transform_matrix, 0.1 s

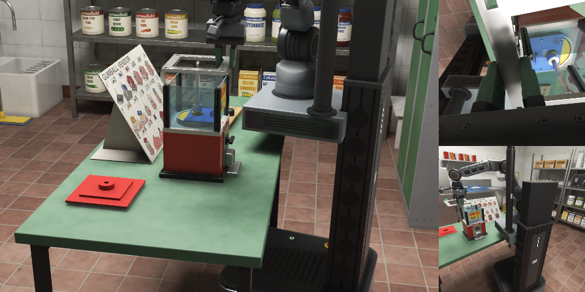R 139 463 348, 0 0 -100, 97 22 0, 21. Base. Camera -374 1892 718, 32 -87 -37, -94 -35 2
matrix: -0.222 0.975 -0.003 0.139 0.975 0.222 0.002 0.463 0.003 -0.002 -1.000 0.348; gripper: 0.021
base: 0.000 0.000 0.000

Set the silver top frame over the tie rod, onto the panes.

matrix: -0.205 0.979 -0.003 0.165 0.979 0.205 0.002 0.409 0.003 -0.002 -1.000 0.352; gripper: 0.000
